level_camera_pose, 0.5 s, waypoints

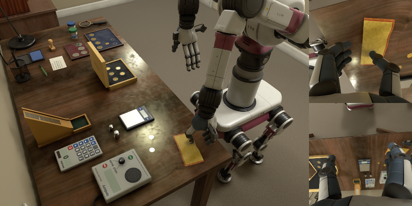R 124 641 944, 0 100 0, 49 0 -87, 126, tips 0 -75 145, 23 74 147, 0 74 147, -23 74 147. L 181 842 656, -5 100 -1, -97 -5 -23, 44, tips 0 32 145, 23 -30 147, 0 -30 147, -23 -31 147. Camera 889, 0 70 72, 100 0 0
R531660486500600500549500413126t500500500i500500500m500500500r500500500 L545711414495600499403495477044t500500500i500500500m500500500r500500500

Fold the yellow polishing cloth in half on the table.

L547690414500600499403500477045i500499500r500499500
